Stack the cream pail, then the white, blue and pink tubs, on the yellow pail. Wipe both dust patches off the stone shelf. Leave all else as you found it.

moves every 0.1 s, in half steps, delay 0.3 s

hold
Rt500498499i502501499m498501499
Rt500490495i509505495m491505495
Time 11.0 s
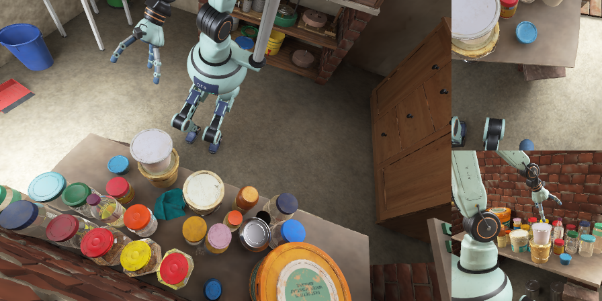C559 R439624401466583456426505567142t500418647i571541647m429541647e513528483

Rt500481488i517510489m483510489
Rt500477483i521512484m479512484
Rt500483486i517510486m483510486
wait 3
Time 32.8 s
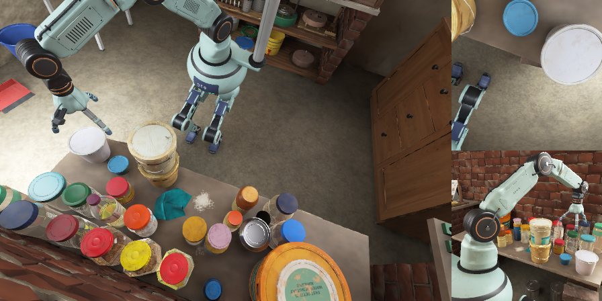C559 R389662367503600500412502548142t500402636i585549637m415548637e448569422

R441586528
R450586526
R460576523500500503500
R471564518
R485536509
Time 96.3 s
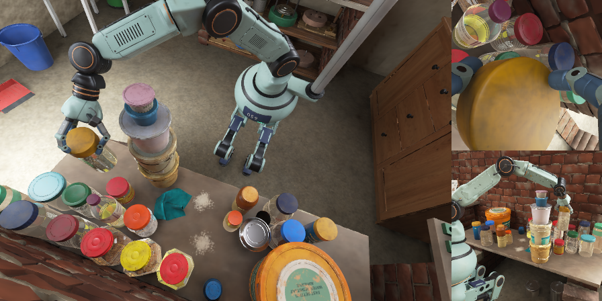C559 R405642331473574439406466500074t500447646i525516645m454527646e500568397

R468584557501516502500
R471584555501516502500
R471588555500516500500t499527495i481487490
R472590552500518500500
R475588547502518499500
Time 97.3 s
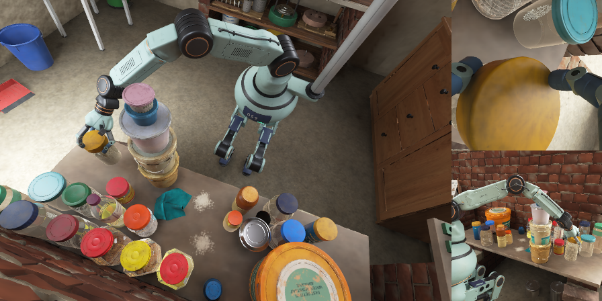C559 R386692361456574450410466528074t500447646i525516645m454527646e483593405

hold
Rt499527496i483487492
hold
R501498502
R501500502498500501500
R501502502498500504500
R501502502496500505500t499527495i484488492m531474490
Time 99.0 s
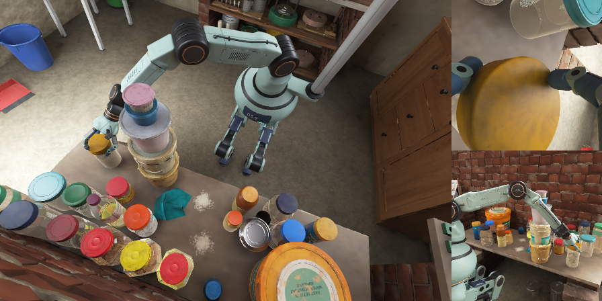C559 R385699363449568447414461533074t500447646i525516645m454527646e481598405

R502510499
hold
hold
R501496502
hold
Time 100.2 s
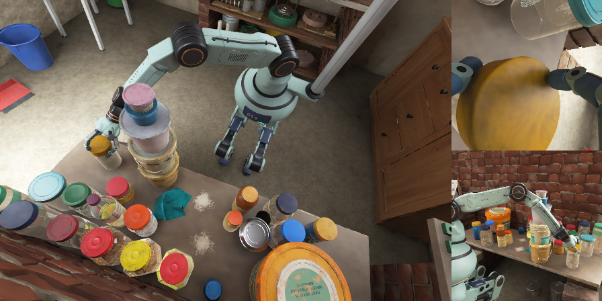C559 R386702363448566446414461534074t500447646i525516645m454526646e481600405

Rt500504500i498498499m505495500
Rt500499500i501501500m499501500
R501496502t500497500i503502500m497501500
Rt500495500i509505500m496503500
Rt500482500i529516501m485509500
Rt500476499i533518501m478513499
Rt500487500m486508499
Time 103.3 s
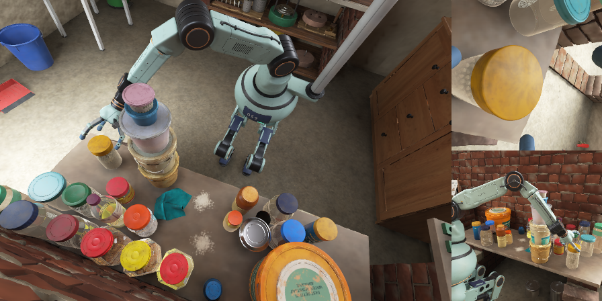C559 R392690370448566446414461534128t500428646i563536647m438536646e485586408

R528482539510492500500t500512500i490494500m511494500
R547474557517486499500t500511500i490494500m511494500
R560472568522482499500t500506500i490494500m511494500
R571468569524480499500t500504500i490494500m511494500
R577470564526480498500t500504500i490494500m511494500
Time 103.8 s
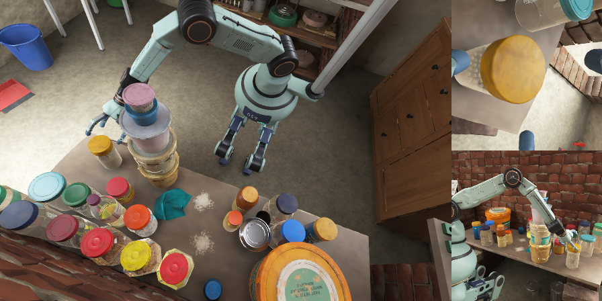C559 R398687377451570448413458526107t500439646i554531647m447531646e487579410

R583472559528478496500t500506500i490494500m510494500
R589472553529478495500t500508500i490494500m510494500
R593474545530480497500t500509500i490494500m510494500
R596478537530478497500t500510500i489494500m510494500
R596484527533478497500t500512500i489494500m510494500
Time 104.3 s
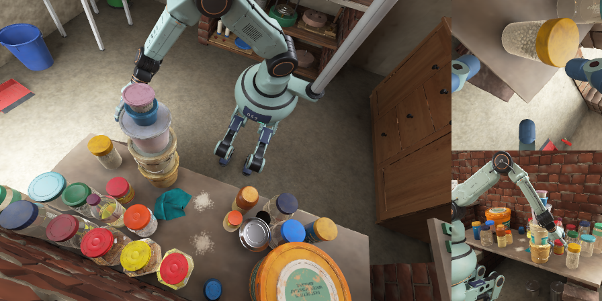C559 R417680393460581456410456501081t500446647i540523647m461523646e496564414

R596488520534480499500t500512500i489494500m510494500
R595492505533480500500t500512500i489494500m510494500
R592498495532482503500t500512500i489494500m510494500
R592504485534482504500t500512500i490494500m510494500
R586508477532484506500t500512500i495497500m505497500
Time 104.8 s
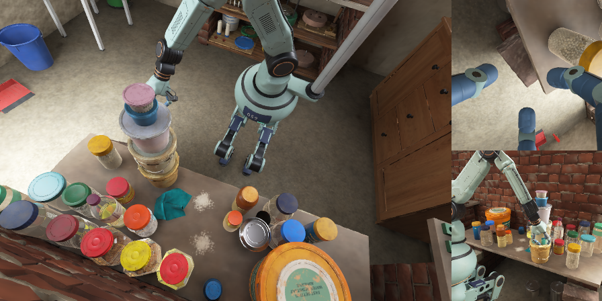C559 R445675402467592477413461469042t500465647i523513647m478513647e516546411

R563508477522488506500t500512500i496498500m504498500
R540510480514492505500t500504499i492495497m507496497
R529510482510494503500t500513493i480488488m520488488
R520506490507496502500t500504499i495497498m505497498
R508504497t500511496i490495494m510495494
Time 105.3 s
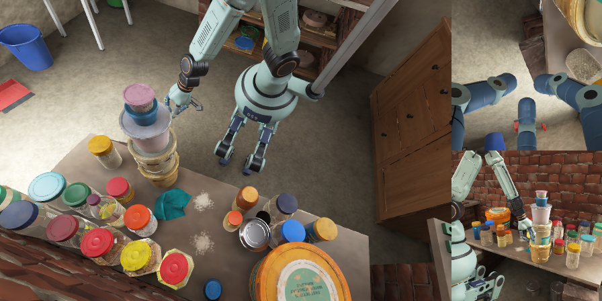C559 R463675398464593494420466450017t500482647i513508647m487508647e528541406

Rt500508497i490496494m510496494
Rt500496503i506505503m494505503
R501500502i507506503m493505503
Rm493505503
Rm497502502
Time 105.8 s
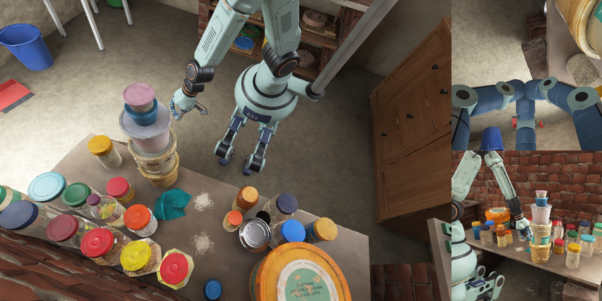C559 R467676396463593497422468447000t500490644i507502644m493503643e530541404

hold
R500500500500500500500
R507502487504498502500
R521508469514494505500
R538514448520488507500
R550516431523484510500
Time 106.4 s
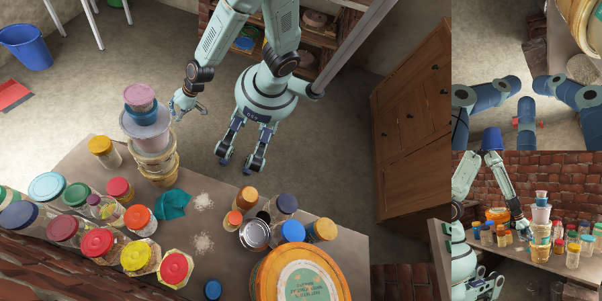C559 R467676396463593498422468447013t500485647i513508646m487507647e530541403

R557520423521482511500
R559524419518478514500
R553530419514474515500
R548538418508472514500
R539544420504470512500
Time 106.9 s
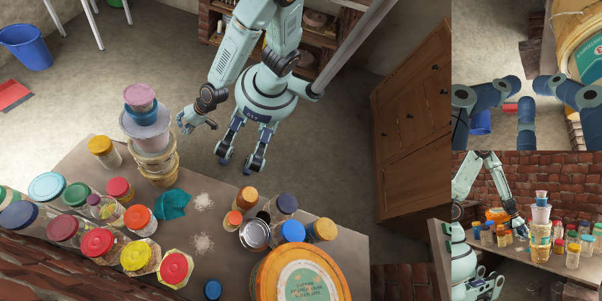C559 R479680379454588509433472431013t500485647i513508646m487507647e535545391

R529552420503468510500
R514556423499468508500
R502560420498466507500
R487558424496468505500
R474558424498468504500
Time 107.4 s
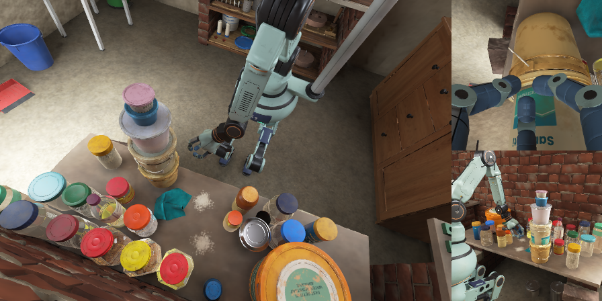C559 R489692357442581500458470414013t500485647i513508646m487507647e536558373

R464558427500468503500
R458556432498468501500
R454558437500468500500
R452560444502468499500
R454556457502472499500
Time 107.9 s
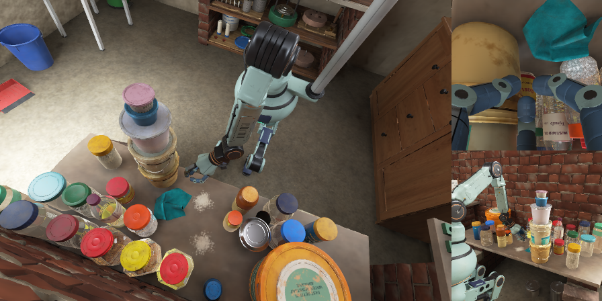C559 R485706337441579484484468407013t500485647i513508646m487507647e532572364

R460550470503478498500
R473532485503486498500
hold
hold
R498500501
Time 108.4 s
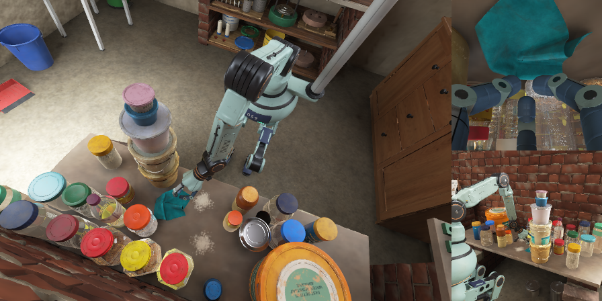C559 R473723322448580470510471405013t500485647i513508646m487507647e521590360

hold
R497504500
R491522495
R484540489
R480546487498500501500
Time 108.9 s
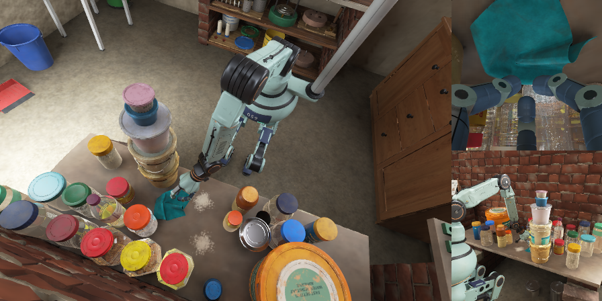C559 R472724322449580469511471405013t500485647i513508646m487507647e520590360

R481544489
R485540491
R490534493
R492532496
R498526497
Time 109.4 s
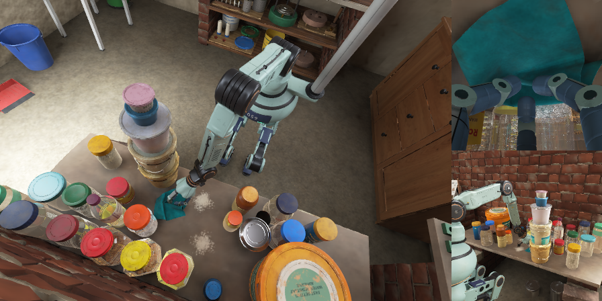C559 R468734319448580469511470405013t500485647i513508646m487507647e518600359

R506524498499496498500i501499501
R515524496500490497500
R522522493500482497500t500493504i504499502
R529520488502472499500t500491505i507500503
R529520485502468499500t500489506i509500504
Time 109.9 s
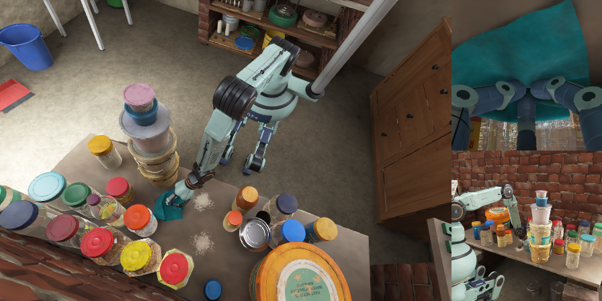C559 R467739318449579467514470406006t500492643i508507644m487507647e516606358

R528520484502466496500t500487507i510500504
R527520479502466496500t500486507i511501505
R526522475502464496500t500486507
R525524471500464497500t500486506i511502504
R526526468500464497500t500486506i511502504
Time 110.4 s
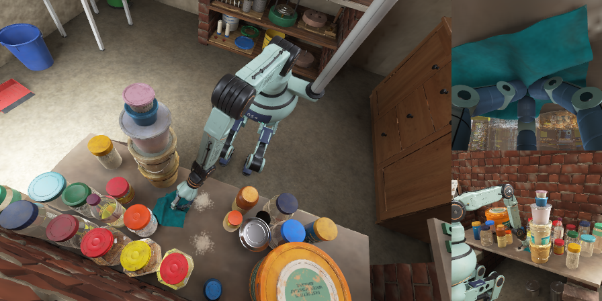C559 R473738314459579454540470413007t500490644i509506645m487507647e515605359

R525526463502464496500
R525528461502464496500i510503504
R527528456499464496500t500488506i510503504
R527528454499466496500i511504504
R528528451500466497500t500488505i511504503
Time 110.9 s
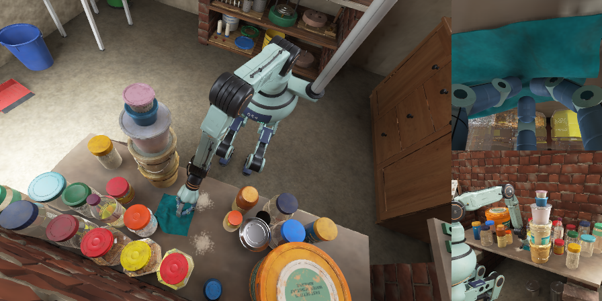C559 R478738307474579445563471428011t500486646i511506646m487507647e514605360

R529530445500466497500
R531530438499468496500
R534528436499472496500
R535528430500474497500
R537528424500478497500t500487505i510503504
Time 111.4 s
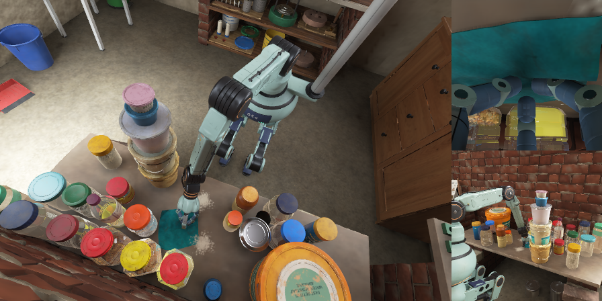C559 R485738294491579440582471450013t500486646i513507646m487507647e514609359

R539528420500484497500
R542528417500488497500i510503504
R551528418
R562528430
R571528458t500488505i509503504
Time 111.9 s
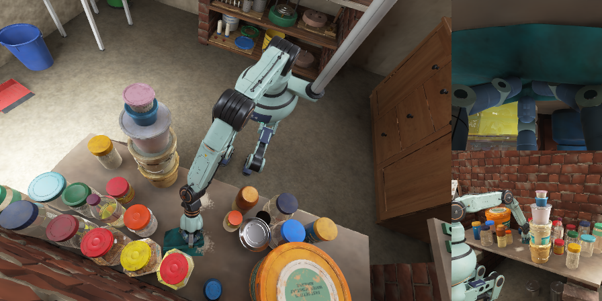C559 R493738276503580440590471466013t500486646i513507646m487507647e518616356

R576530484t500490505i509503504
R569532510t500493504
R557534532t500495503i506502503
R537534555t500496502
R520532573t500495503i506500502
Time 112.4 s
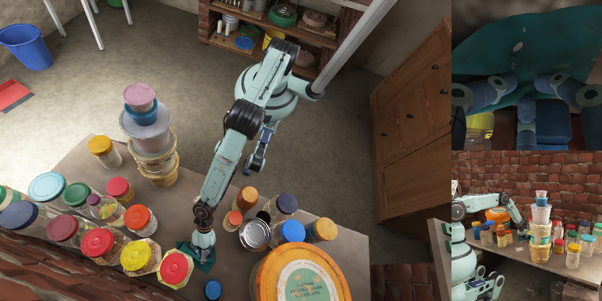C559 R508737264503579439591472468018t500481648i515509648m487507647e528619350

R502530592t500493503
R484528598t500490504
R462524585t500487505
R441522558t500484506i511498503
R427522523506500498500t500483506
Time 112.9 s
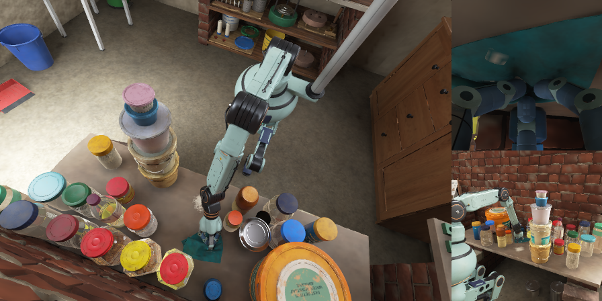C559 R510738281504578438590470469009t500492645i509512646m487507647e525611352

R424520490t500481507i512496503
R437518470t500479508i513494504
R456518466t500478508i513492503
R477520477t500478508i514492503
Rt500478507i513492503
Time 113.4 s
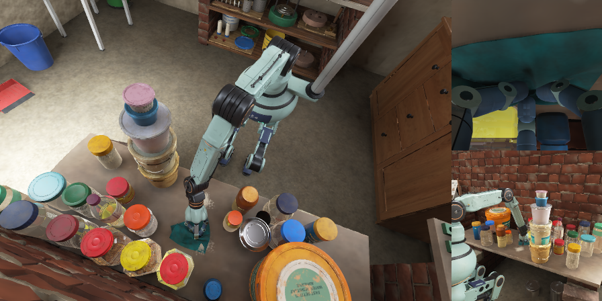C559 R494739284506579439590469469010t500492643i509514646m487507647e516614357

Rt500478507i514491503
Rt500478507i514491503
R496524498i514490503
R497524480t500479508i515489503
R502524456
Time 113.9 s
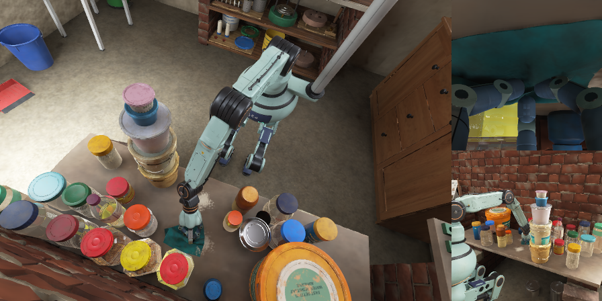C559 R491738282506579440590469469012t500488644i511511646m487507647e516616357

R523526435t500480507i515491503
R548528425500500500500
R570530436t500484505i514501504
R580532456t500488505i513505505
R577536486t500495502i505508504m502499499
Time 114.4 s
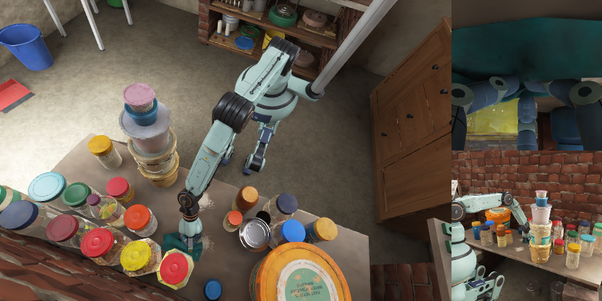C559 R494737270504580440590471468016t500481647i514496644m487507647e520620354

R573538512t500511496i489505498m508495495
R561540536t500520492i480500492m515492491
R543534553t500520491i478494487m518490488
R518522569t500509496i485494490m514492491
R497518588504500495500t500506498i488494493m511492493
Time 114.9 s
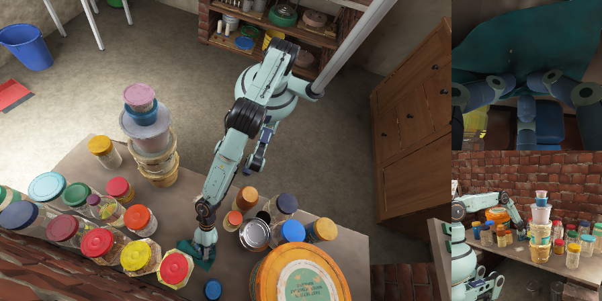C559 R510739268503579439591472468000t500489643i507502643m494503643e528617350

R468518580t500503499i491495494m509492494
R443518561t500501500i493496496m508493496
R430516524t500498502i496496498m506494497
R427514488t500495503i499497499m505495497
R444512460t500493505i501497501m504496498
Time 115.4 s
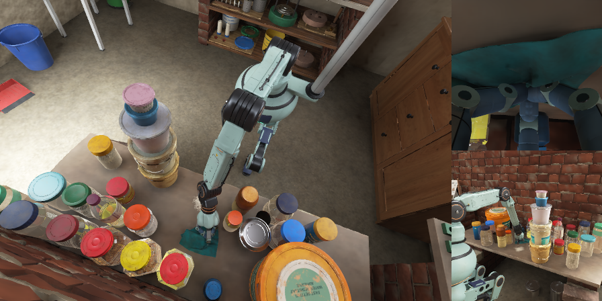C559 R507739283505579439590470469000t500495641i504505643m493507644e524611353

R467512444t500492505i503497502m503497499
R500512434t500491505i503498502m502498499
R530512431i504498502
R556514455t500492505m502500499
R568516483i504499502m501500500
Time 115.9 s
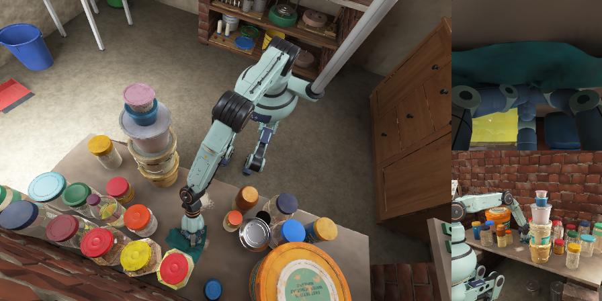C559 R494739274506580440590469468000t500494641i504506644m491505646e519620355

R565516513500500500500t500493504
R554518534
R527518552
R504518565t500493504
R473518556i504499502
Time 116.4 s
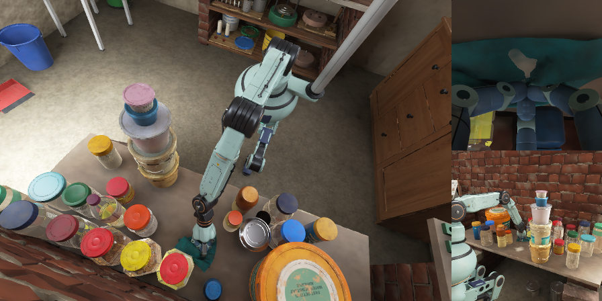C559 R508739271505579439590470468001t500492642i505505644m491505646e526616351

R447516536m501500500
R447514500
R457514470
R489514456
R521514459
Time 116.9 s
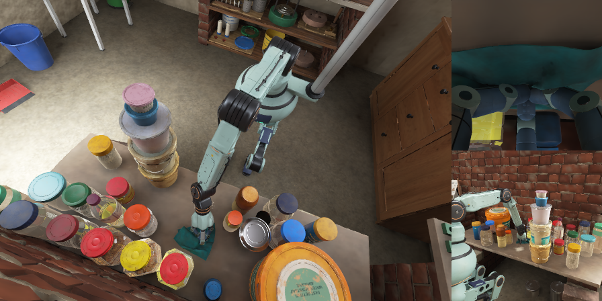C559 R501739280506579439590469469001t500495641i503508644m490505647e520615355

R538514481
R545516509
R532518538502502499500
R516518561502504499500
R506518574503508498500
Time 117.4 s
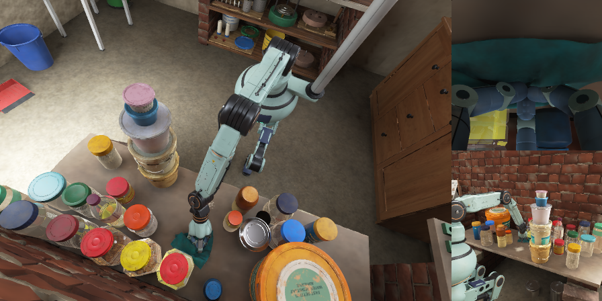C559 R504739274505579439590470468001t500492642i505506644m490505647e523616353

R504516575504514499500
R506516574504520499500
R508516570503522498500
R511516570503526498500
R514516570504530499500
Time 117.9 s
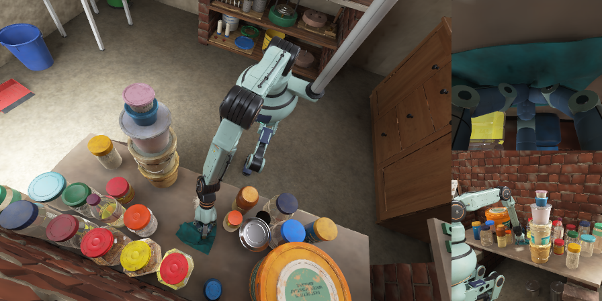C559 R505739289499579438586470459000t500494641i503507644m490505647e522609354

R519516574504534499500
R522516574504534499500
R524516577504532499500
R526516573504528499500
R518514549504516499500
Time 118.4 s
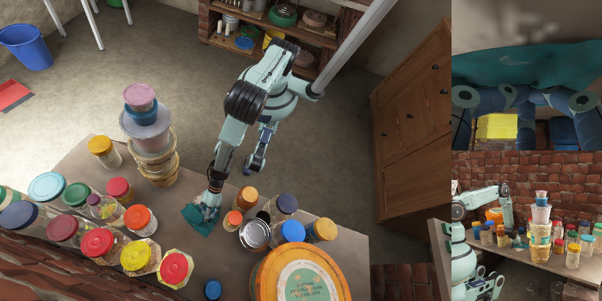C559 R507739305484579440574469440000t500495641i503507644m490505647e524604354

hold
hold
hold
R514514532502506499500
R523514556502510499500
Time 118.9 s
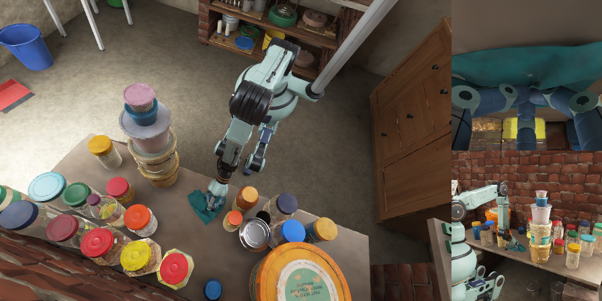C559 R511739316475579444563469429000t500495641i503508644m490505647e528603352

R514514567
R492514569
R463514566503502498500
R435514560t500490506
R417514533
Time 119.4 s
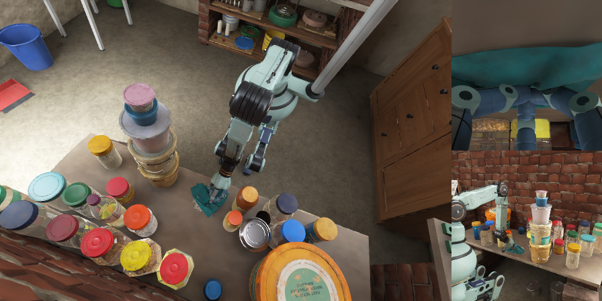C559 R512739328473579445560469426001t500496640i503509644m490505647e526604353

R408512502
R418512465
R434512437
R467512417
R501512409
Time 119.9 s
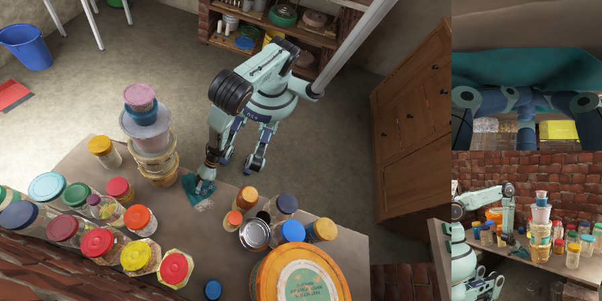C559 R494740334473579445559469426000t500497640i502509644m490505647e513604361

R537514416
R566514434
R588516467
R594516504
R586518540
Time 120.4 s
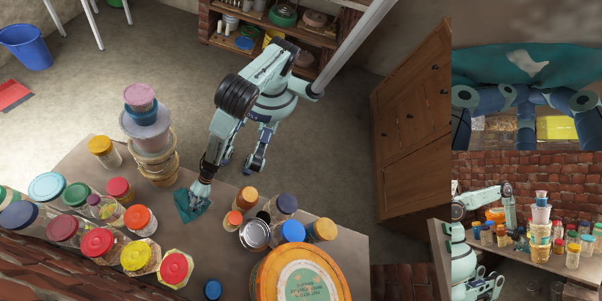C559 R493739313473579445559469426001t500494641i503507644m490505647e518604358

R565516568
R530516588
R493516593
R455514580
R430514556t500490506
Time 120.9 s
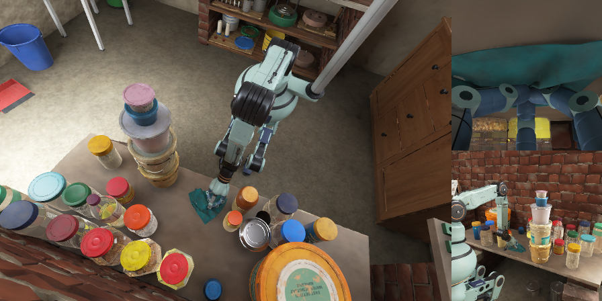C559 R512739322472579445560469426000t500496641i503508644m490505647e528603352

R415514520
R414512483i506495502
R433512446
R466512423
R507512414
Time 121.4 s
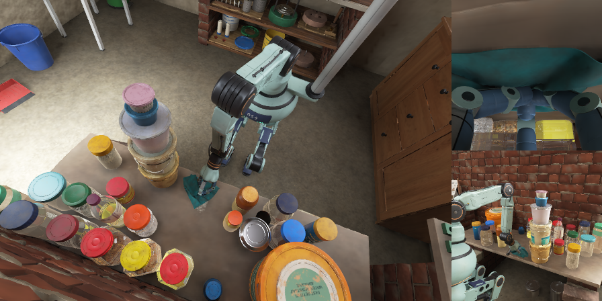C559 R495740331473579445560469426000t500497640i502509644m490505647e514603361

R544514426
R572516460
R585516495m502500499
R572516538
R547516567
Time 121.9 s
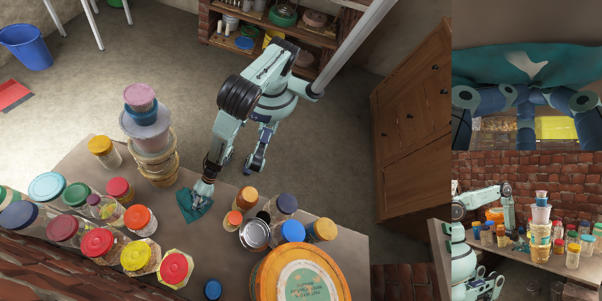C559 R498739314472579445559469426001t500494641i503507644m490505647e522603355

R508516580
R471514570
R443514541
R431514505
R444512467
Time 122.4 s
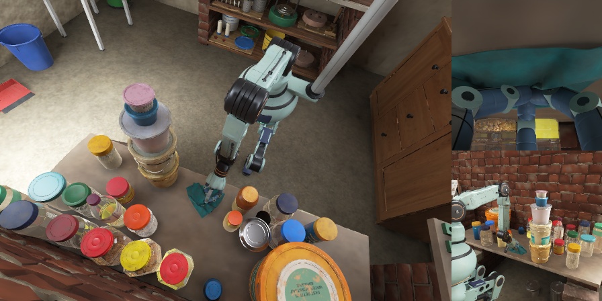C559 R507740326473579445560469426000t500497640i502509644m490506647e524603354

R471512442
R511514441503500500500
R541514458
R555516490
R551516524
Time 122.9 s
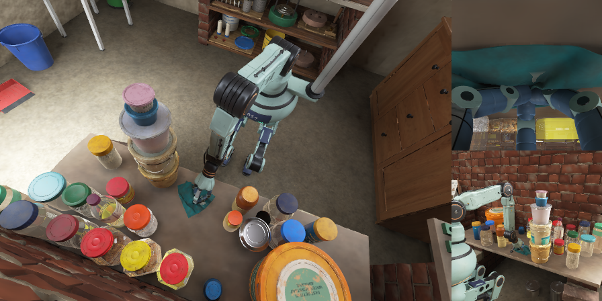C559 R496739320473579445559469426000t500495641i503508644m490505647e519603357

R523516546
R491516547
R469514526
R464514502
R475512494
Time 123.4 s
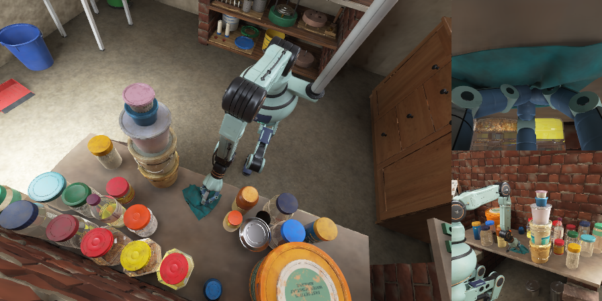C559 R503740323472579445560469426000t500497641i503509644m490505647e523603355

R488512497
hold
hold
R474512492503508500500
R449512483502516499500
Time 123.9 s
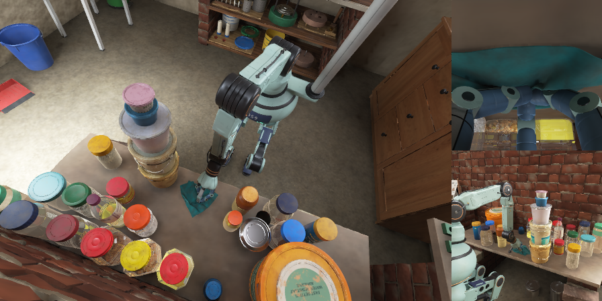C559 R498740324473579445560469426000t500497640i502509644m490505647e518603358

R444514483500524500500
R447514483501530502500
R452512484503534500500
R458512484502534499500
R459512486502536499500
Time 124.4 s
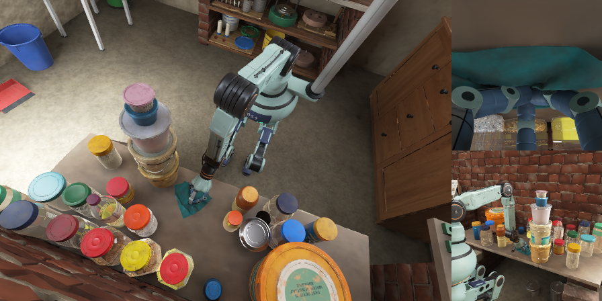C559 R487740321465579450547469417000t500497640i502508644m490505647e517604358

R459514486501536502500
R458514484501534502500
R458514484502534499500
R455514484502530499500
R455514484502526499500
